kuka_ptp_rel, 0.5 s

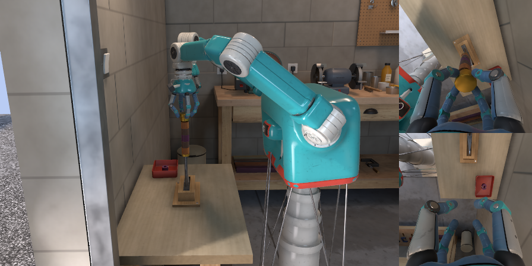R joints 117 63 -76 95 -60 103 -72, 434 -206 361, -1 0 -100, 68 -73 0, 44, tips 0 -28 123, 29 0 123, 0 29 123, -28 0 123. L joints 134 33 -101 74 -45 86 77, 459 24 328, 0 1 -100, 96 28 0, 34, tips 0 24 122, 23 0 123, 0 -23 123, -23 0 123. Torso joints 321. Base. Camera 462 1248 604, -4 -96 -27, -100 5 -2

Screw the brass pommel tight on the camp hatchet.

R: PTP_REL {A1 0.08, A2 0.00, A3 0.03, A4 -0.06, A5 0.04, A6 0.08, A7 0.00}
R: GRIP(44.1)
L: PTP_REL {A1 -6.54, A2 0.67, A3 11.28, A4 0.30, A5 -9.01, A6 5.52, A7 -59.06}
L: GRIP(19.2)
